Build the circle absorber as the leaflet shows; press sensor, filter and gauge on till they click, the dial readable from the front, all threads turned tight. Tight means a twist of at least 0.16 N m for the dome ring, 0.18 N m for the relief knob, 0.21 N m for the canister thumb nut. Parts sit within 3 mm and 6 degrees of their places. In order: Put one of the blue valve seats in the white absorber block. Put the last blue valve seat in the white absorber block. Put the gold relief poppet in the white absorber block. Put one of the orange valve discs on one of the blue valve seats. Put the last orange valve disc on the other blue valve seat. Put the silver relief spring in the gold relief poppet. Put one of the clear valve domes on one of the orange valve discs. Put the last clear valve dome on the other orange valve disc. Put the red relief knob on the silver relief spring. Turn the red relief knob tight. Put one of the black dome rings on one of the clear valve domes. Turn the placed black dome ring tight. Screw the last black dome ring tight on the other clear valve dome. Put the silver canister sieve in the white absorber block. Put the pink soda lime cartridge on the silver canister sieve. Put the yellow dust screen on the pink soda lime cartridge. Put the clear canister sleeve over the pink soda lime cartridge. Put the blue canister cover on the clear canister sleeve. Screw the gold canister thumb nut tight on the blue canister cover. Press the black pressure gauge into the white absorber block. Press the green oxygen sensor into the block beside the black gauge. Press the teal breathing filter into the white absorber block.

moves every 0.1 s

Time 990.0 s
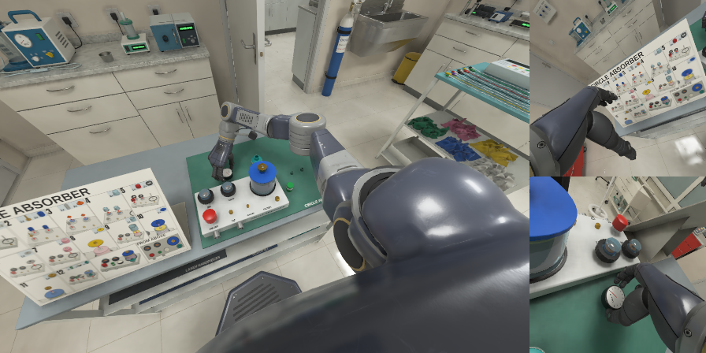C555 R458648359500600499450499413053t515514625i524582626m506581625r490540565l479539559e525580337 L381582245500600500550500413096t515512623i521394624m504394625r487393622l472396602e388593178 E470554

R501503499t500504500i500495500m500496501
R501501499t500498500i500495500m500495500
Ri500494500m500501500
Rt500505499i500498499m500498499
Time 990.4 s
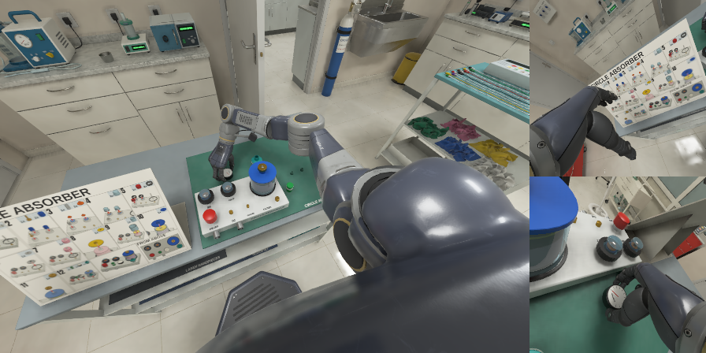C555 R458650359500600500450500413046t515514624i524575626m506576625r490540566l478539560e525579337 L381582245500600500550500413096t515512623i521394624m504394625r487393622l472396602e388593178 E470554

Rt501515498i499497499m500495498r500500498l501500498
Rt502522496i499494498m500491497r500500497
Rt502521496i499491499m500490498r500500497l501500497
Rt501520496i499490499r500500497
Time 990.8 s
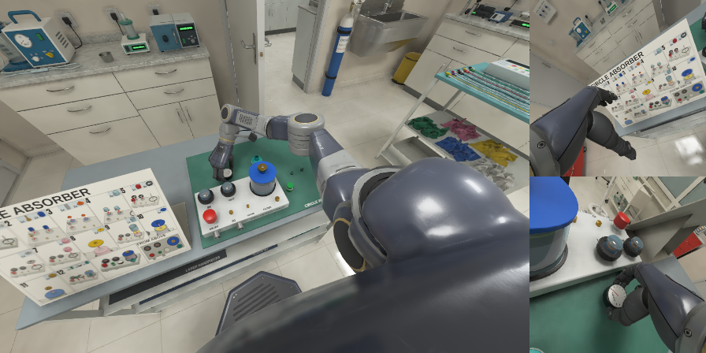C555 R458650359500600500450500413043t515518624i524576625m506576625r490540563l479539557e525579337 L381582245500600500550500413096t515512623i521394624m504394625r487393622l472396602e388593178 E470554

Rm500489498r500500497l501500497
R501498499r500500497
R501496500r500500497l500500498
R501491500r500501497l500500498
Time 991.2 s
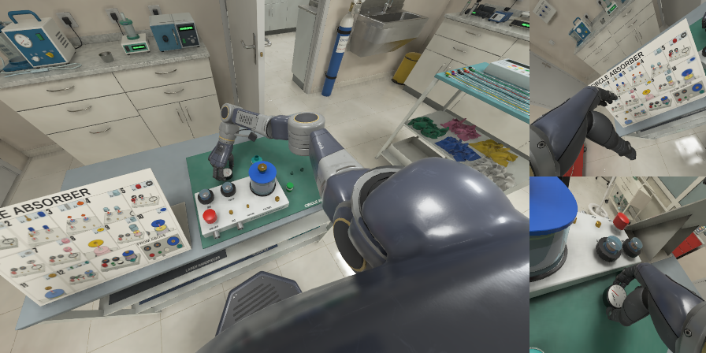C555 R458649359500600500450500413043t515518624i524575625m506576625r490540559l479539554e525579337 L381582245500600500550500413096t515512623i521394624m504394625r487393622l472396602e388593178 E470554

R502484499500501500500
R504474494500505500500r500501498l500501498
R507467489500510500500
R512465483500518500500e548484504
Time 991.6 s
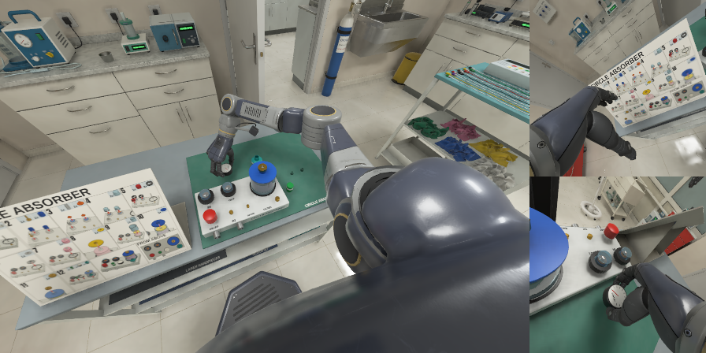C555 R460639356500600500443500418043t515518624i524575625m506576625r490541557l479540552e534575339 L381582245500600500550500413096t515512623i521394624m504394625r487393622l472396602e388593178 E470554

R516467477500524500500r499501499l500501499e557483500
R519468472500528500500e561482494
R520468468500531501500e559480489
R520474467499533501500r500502499l500501500e554475485
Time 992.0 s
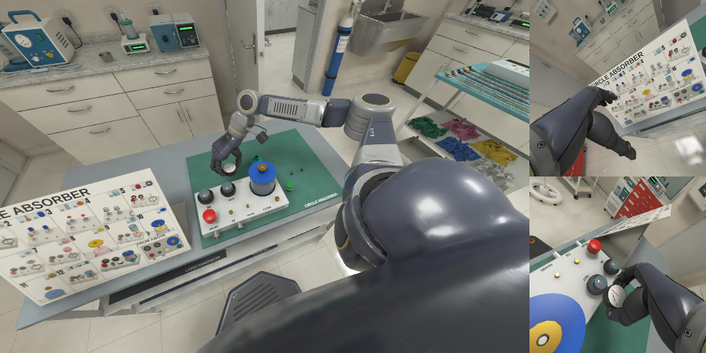C555 R468623344500600501412500453043t515518624i524575625m506576625r490542556l478541551e560566337 L381582245500600500550500413096t515512623i521394624m504394625r487393622l472396602e388593178 E470554

R520482466499533500500e544470483
R519492467499531500500e536466482
R518501469499530500500
R517507471499528500500e515468487
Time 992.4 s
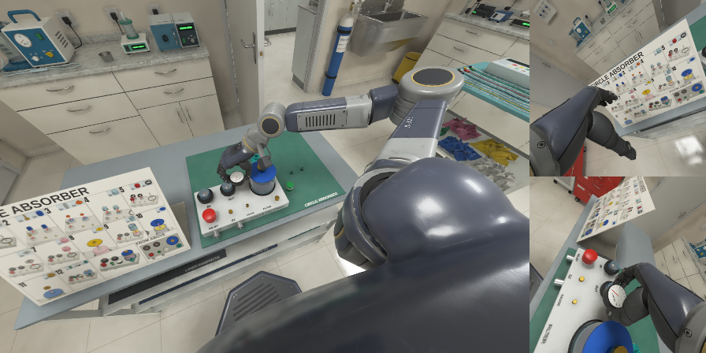C555 R476621331501600501400501498043t515518624i524575625m506576625r490543556l478542551e576550329 L381581245500600500550500413096t515512623i521394624m504394625r487393622l472396602e387593178 E470554

R516511472499525501500e513488490
R514513474499524501500e513515494
R512517479499521500500e513537496
R509521486500517500500e508542497 Le500499498
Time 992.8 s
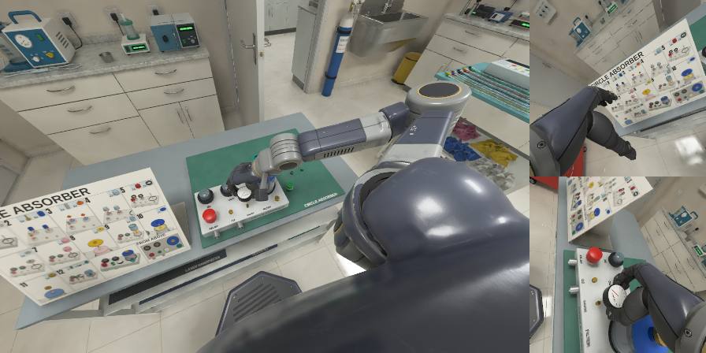C555 R482628321500600499405500531043t515518624i524575625m506576625r490543556l478542551e581555326 L381581245500600500550500413096t515512623i521394624m504394625r487393622l472396602e387593179 E470554

R506520492500511500500e502532498
R502514496e501519499
R501509499e499512499
R501505500e498505500
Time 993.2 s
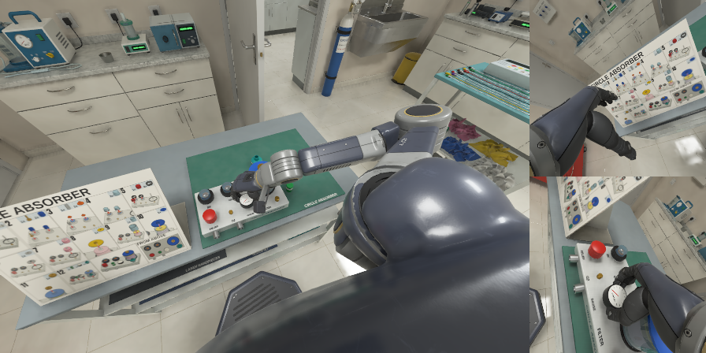C555 R482634319500600499407500537043t515518624i524575625m506576625r490543556l478542551e583566325 L381582245500600500550500413096t515512623i521394624m504394625r487393622l472396602e388593178 E470554

Re499502500
Re499500500
hold
hold
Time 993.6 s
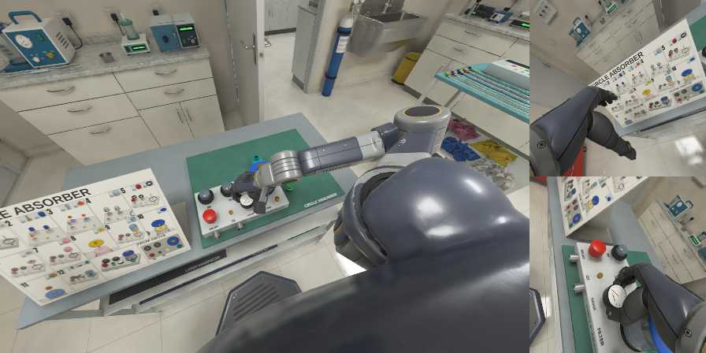C555 R482635319500600499407500537043t515518624i524575625m506576625r490543556l478542551e583567325 L381582245500600500550500413096t515512623i521394624m504394625r487393622l472396602e388594178 E470554

R501501499501502500500
R500503499
R500504499500502501500
R501504499e499502500
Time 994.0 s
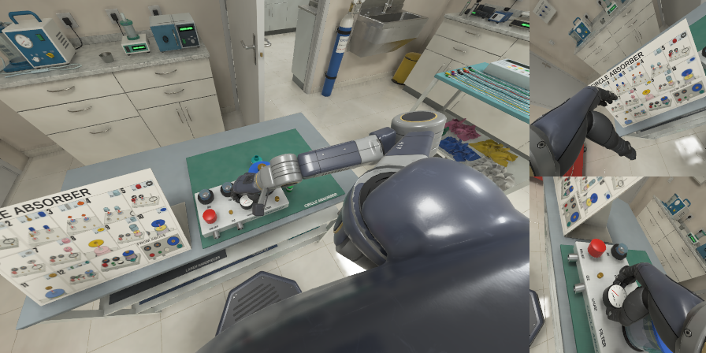C555 R482636319500600500408500539043t515518624i524575625m506576625r490543556l478542551e583569324 L381582245500600500550500413096t515512623i521394624m504394625r487393622l472396602e388594178 E470554

R501503499500500500500e499500501
R501502499e499499501
Re499500500
hold
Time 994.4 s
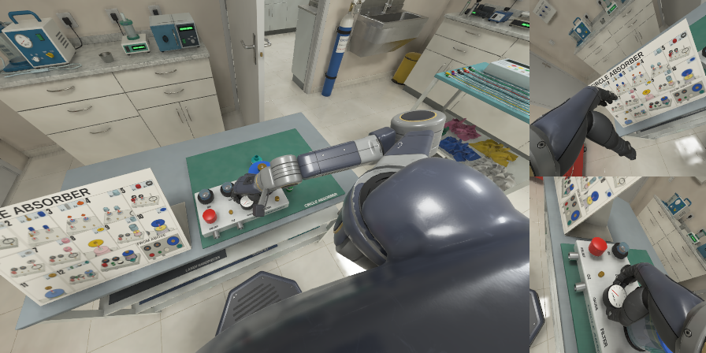C555 R482637319500600500408500539043t515518624i524575625m506576625r490543556l478542551e582569324 L381582245500600500550500413096t515512623i521394624m504394625r487393622l472396602e388593178 E470554

hold
R500501499t502524495i499488498m500487496
R500504499t503536489i498482496m499482494
R501505500t504538487i498481495m499481493
R501506500t504540486i498479495m499479493
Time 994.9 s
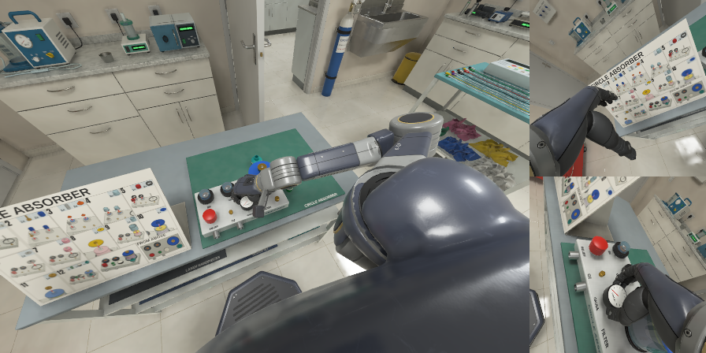C555 R482639319500600500408500539042t515519624i524575625m505575625r490543556l478542551e582571324 L381582245500600500550500413096t515512623i521394624m504394625r487393622l472396602e388593178 E470554

R501506499
R501506499
R501509500
R501511500
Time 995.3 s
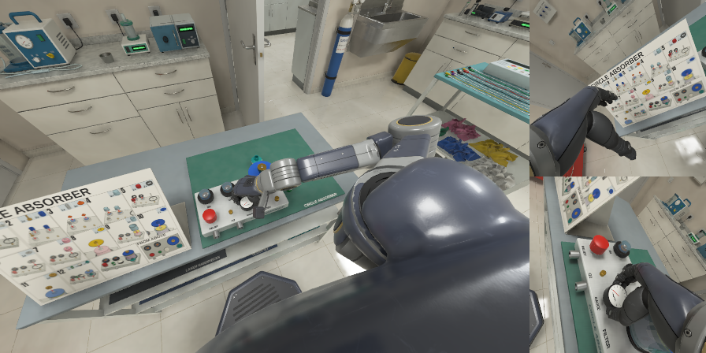C555 R482640319499600500408499539041t515519624i524574625m505575625r490543556l478542551e582572324 L381582245500600500550500413096t515512623i521394624m504394625r487393622l472396602e388594179 E470554

R501513500
R501514500
hold
hold
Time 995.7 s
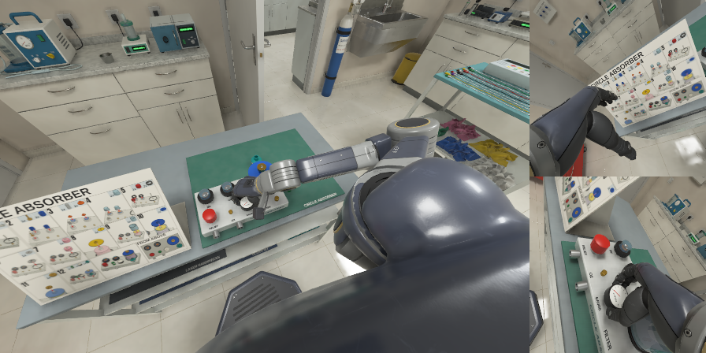C555 R482641319499600501408499539041t515518624i525573625m504574624r490543556l478542551e582573324 L381582246500600500550500413096t515512623i521394624m504394625r487393622l472396602e387594179 E470554

hold
R502507500
R502503500
R501500500
R501497500
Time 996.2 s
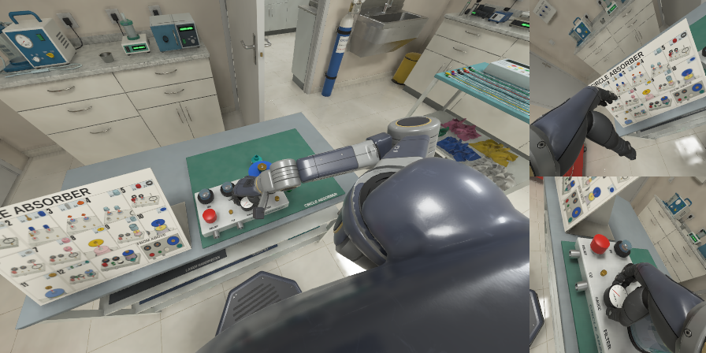C555 R482640319500600500408500539041t515518624i525573625m504574624r490543556l478542551e582572324 L381582245500600500550500413096t515512623i521394624m504394625r487393622l472396602e388593179 E470554

R501497500
hold
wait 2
R501499500t502532491i497485497m501485496
R501500500t501511498i499495499m500495499
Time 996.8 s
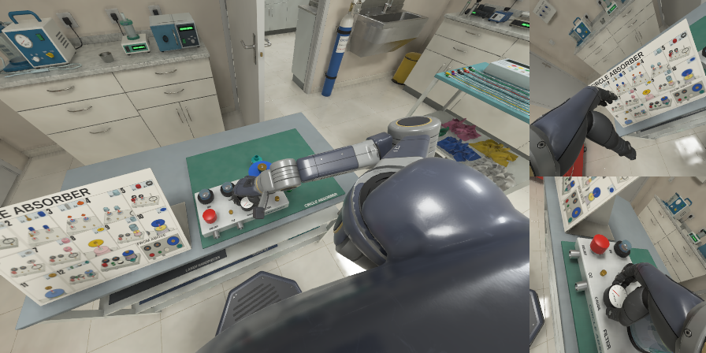C555 R482640319499600500408499539041t515518624i525574625m505574625r490543556l478542551e583572324 L381582245500600500550500413096t515512623i521394624m504394625r487393622l472396602e388593178 E470554

Rt500499500i500501500m500501500
Rt500498500i500502500m500502500
Rt500497500i500503500m500503500
R501499499t500497500i500504500m500504500
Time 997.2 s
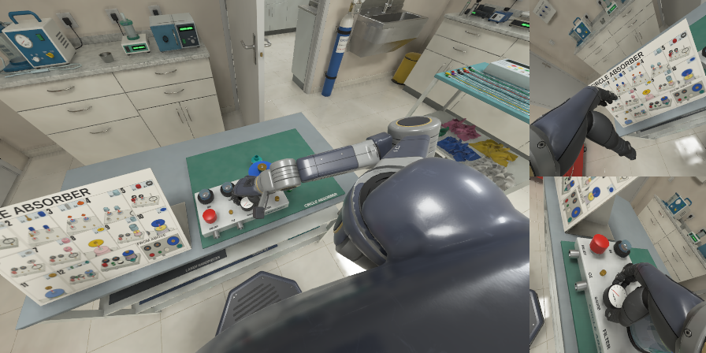C555 R482640319500600500408500539047t516515624i525576626m505577625r490543556l478542551e583572324 L381582245500600500550500413096t515512623i521394624m504394625r487393622l472396602e388593178 E470554

R501493499t500492500i499509500m500509500r500498503l501498502
R501486499t500495500i499506500m501505500r500499503l500499503
R504473500500502500500r500498506l501498505e503477501
R508462503500506500500t500506500i499495500m501496500r500498508l501499507e506469498
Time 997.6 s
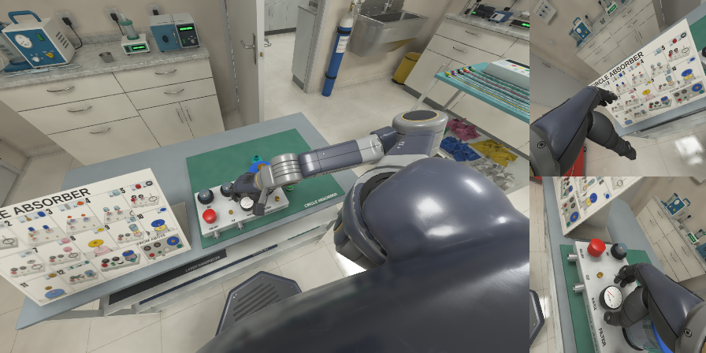C555 R483634319500600500409500540060t515509624i524584626m505583625r490542560l478540554e583567324 L381582245500600500550500413096t515512623i521394624m504394625r487393622l472396602e388593178 E470554

R516456508500513500500m501495500e514467490 Le499500501
R525455513500521500500i500495500m501495500e520468482
R533462518500527500500t500504500i500495500m500495500e525474475
R538473521500530500500t499504500m500496500e522483473
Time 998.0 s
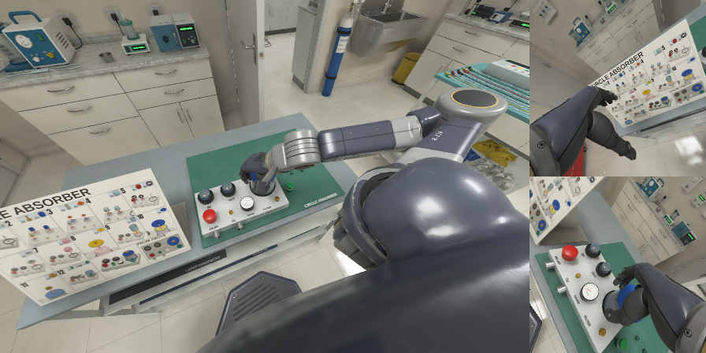C555 R493615325499600500424499565047t516515625i524577626m506577625r490540566l479539560e591553317 L381582245500600500550500413096t515512623i521394624m504394625r487393622l472396602e388593179 E470554

R539487522500532500500t499500500i500499500m500499500e520491476
R538500523500532500500t500510498i500494499m500495499r500500499l500500499e515501482
R537515523500532500500t500502500i500499500m500499500r500501500l500499500e509511489
R537525522500531500500t501509498i499495499m500496499r500500499l500500499e506518492
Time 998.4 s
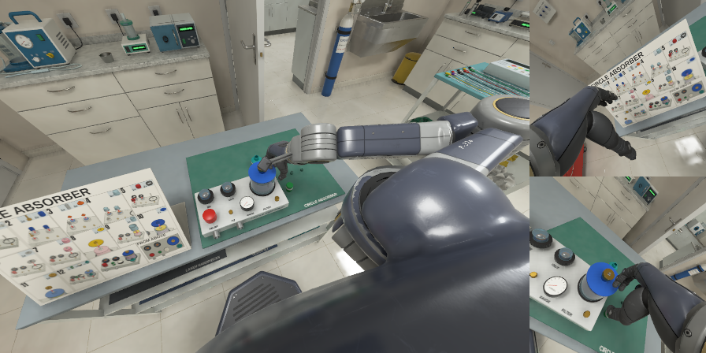C555 R509615335499600500463499593036t515522624i524572625m506573625r490540566l479539559e598553308 L381582245500600500550500413096t515512623i521394624m504394625r487393622l472396602e388594179 E470554

R531531518500525500500t500497501i500503500m500502501r500500501l500500501e504522495
R525532514500520499500e502524499 Le500499498
R517531509500514499500e499523501
R511529506501509500500t500498500i500501500e498521500
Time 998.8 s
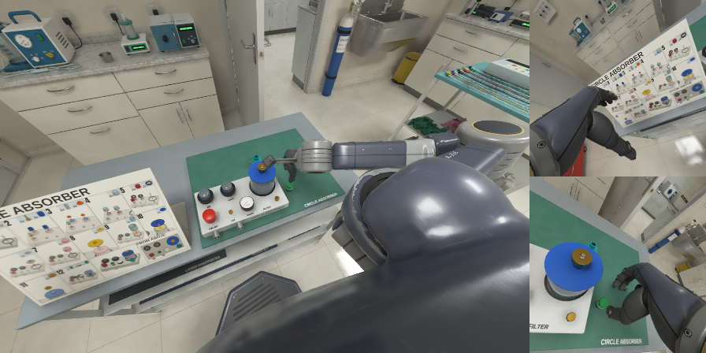C555 R520628341499600500494500600040t515520625i524575625m506575625r490540566l478539560e600563306 L381581245500600500550500413096t515512623i521394624m504394625r487393622l472396602e387593179 E470554

R507529503501506500500l500500499e498520500
R505528501500504499500
R502522501
R501516500
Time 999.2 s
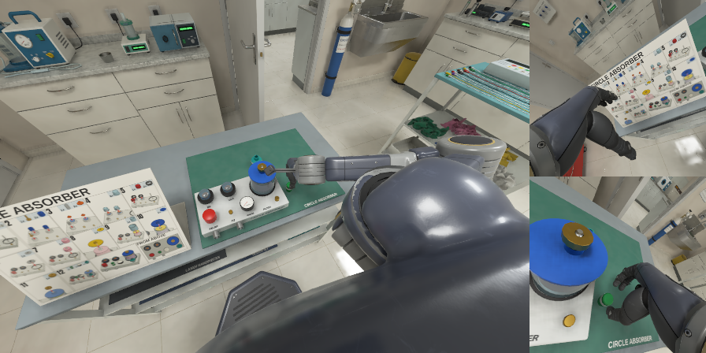C555 R522640343500600500501500600041t515519624i524575625m506575626r490540566l478539559e599571306 L381582245500600500550500413096t515512623i521394624m504394625r487393622l472396602e387594179 E470554

R500508499
hold
hold
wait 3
R500500500
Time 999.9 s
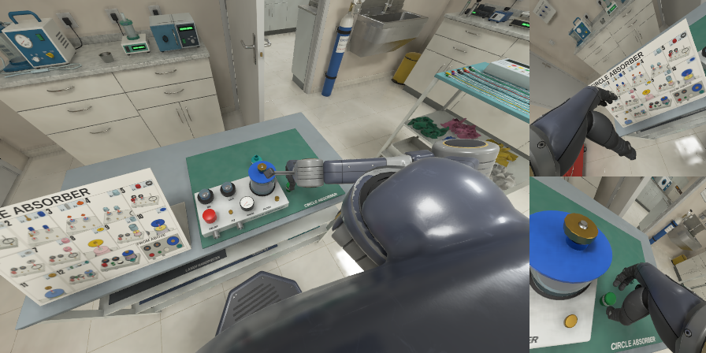C555 R522642343500600500501500600041t515519624i524575625m506575626r490540566l478539559e599573306 L381582245500600500550500413096t515512623i521394624m504394625r487393622l472396602e387594179 E470554

hold
hold
hold
R501505499t500503500m500498500r500500499
R502511499500499501500t501508499i500497500m500496499r500500498l501500499
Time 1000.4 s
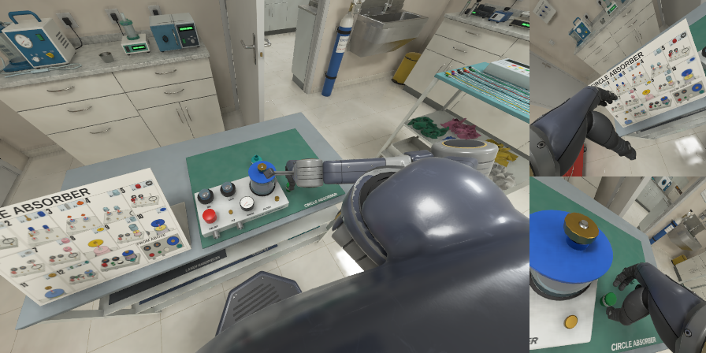C555 R522643343500600500501500600041t515519624i524575625m506574626r490540566l478539559e598573306 L381582245500600500550500413096t515512623i521394624m504394625r487393622l472396602e388594179 E470554

R502513500t500503499i500499500m500498499r500500499l501500500
R501512499t500507499i500496500m500496499r500500498l500500499
R500508499t499502501i500496501m500496501r500500501l500500501
R500504500i500496500
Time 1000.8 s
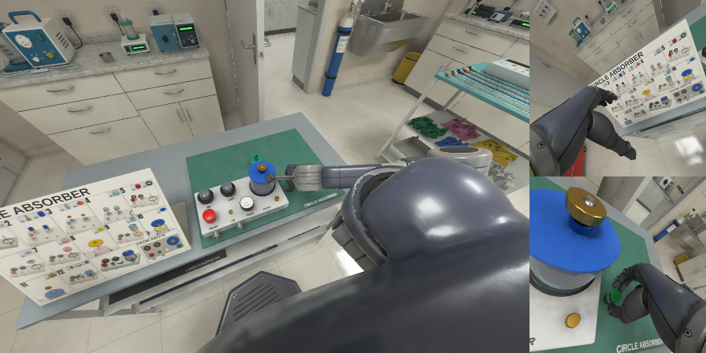C555 R523648343499600500500500600029t515526624i524571625m506570625r490540565l479539559e599576305 L381582245500600500550500413096t515512623i521394624m504394625r487393622l472396602e387594179 E470554

Rt500502501i500495500m500496501
Rt500504500i500494500m500494500
R501500499t500505500m500494500
Rt500501500i500494500m500499500
